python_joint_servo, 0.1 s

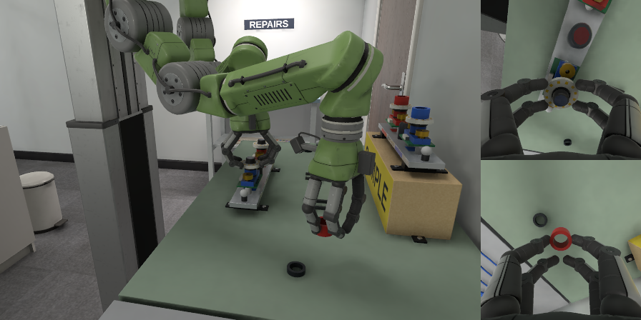R joints 22 10 26 69 131 132 52, 509 -372 85, 0 0 -100, 54 84 0, 28, tips 18 -22 147, 18 22 146, -18 11 144, -18 -11 144. L joints -54 -3 32 80 126 139 20, 323 -130 89, 1 1 -100, 94 33 2, 37, tips 19 27 130, 18 -26 130, -18 -27 130, -18 26 131. Torso joints 809. Base. Camera 471 -873 366, -22 92 -33, 97 22 -2
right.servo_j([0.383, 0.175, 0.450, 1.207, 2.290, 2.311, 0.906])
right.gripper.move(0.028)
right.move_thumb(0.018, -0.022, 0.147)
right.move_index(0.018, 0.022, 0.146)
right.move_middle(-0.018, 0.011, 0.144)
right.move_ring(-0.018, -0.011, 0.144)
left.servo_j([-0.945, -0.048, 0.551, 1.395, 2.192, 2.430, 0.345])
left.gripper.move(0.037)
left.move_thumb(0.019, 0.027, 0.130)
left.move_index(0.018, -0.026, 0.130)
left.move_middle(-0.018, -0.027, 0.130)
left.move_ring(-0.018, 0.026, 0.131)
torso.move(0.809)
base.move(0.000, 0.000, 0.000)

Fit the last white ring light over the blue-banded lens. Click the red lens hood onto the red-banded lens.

right.gripper.move(0.013)
right.move_thumb(0.018, -0.014, 0.144)
right.move_index(0.018, 0.012, 0.143)
right.move_middle(-0.018, 0.012, 0.144)
left.servo_j([-0.945, -0.048, 0.552, 1.394, 2.189, 2.435, 0.351])
left.gripper.move(0.042)
left.move_thumb(0.019, 0.030, 0.130)
left.move_index(0.018, -0.028, 0.130)
left.move_middle(-0.018, -0.029, 0.130)
left.move_ring(-0.018, 0.029, 0.131)
